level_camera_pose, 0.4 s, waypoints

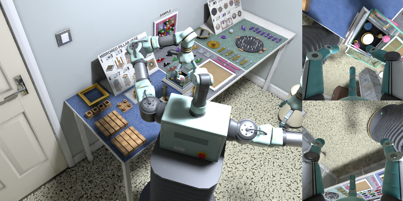R 716 1075 896, 0 100 0, -95 0 30, 142, tips 0 -82 147, 71 41 147, -71 41 147. L 192 1031 1196, 0 100 1, -29 -1 96, 76, tips 0 46 147, 40 -23 146, -40 -23 147. Base. Camera 1329, 0 73 68, 100 -1 0
R679769474500600500405500530142t500500500i500500500m500500500 L548758549500600501471499596076t500500500i500500500m500500500 B500500500

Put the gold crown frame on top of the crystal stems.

L508761556500600501461499592076t500500501i499500500
